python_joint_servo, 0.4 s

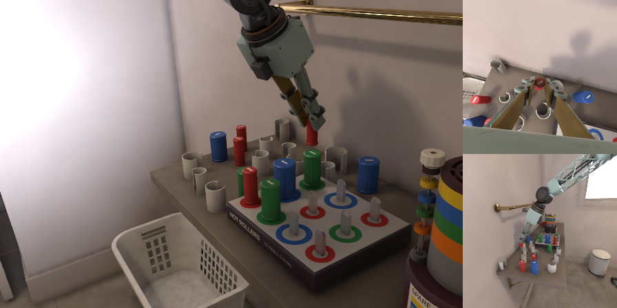R joints 5 64 58 13 28 -22, 1223 -62 120, 51 6 -86, 13 -99 0, 26. Torso joints 154. Camera 635 -748 439, 44 80 -41, 86 -51 -7
arm.servo_j([0.082, 1.119, 1.019, 0.228, 0.488, -0.383])
arm.gripper.move(0.026)
torso.move(0.154)

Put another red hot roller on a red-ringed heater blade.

arm.servo_j([0.133, 1.044, 1.126, 0.001, 0.445, -0.010])
arm.gripper.move(0.000)
